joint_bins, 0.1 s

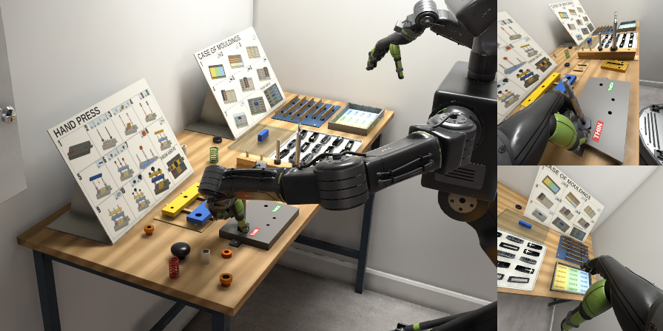R joints 95 99 -64 131 -100 90 -130, 342 -418 232, 0 0 -100, 94 -35 0, 96, tips 15 -12 123, 21 106 124, 4 106 125, -13 107 122, -28 104 102. L joints 91 67 -108 80 139 -58 -47, 467 327 35, -28 -27 -92, -69 73 -1, 13, tips 16 -27 124, 16 -65 125, 6 -45 63, -10 -42 57, -22 -41 51. Torso joints 343. Base. Camera -113 1522 828, 39 -81 -43, -90 -44 2

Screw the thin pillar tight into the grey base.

128 128 128 128 128 128 128 255 128 128 128 128 128 128 128 128 128 128 128 128 128 128 128 128 128 128 128 128 128 128 0 128 130 129 128 125 129 128 128 128 128 127 127 128 128 128 128 128 128 128
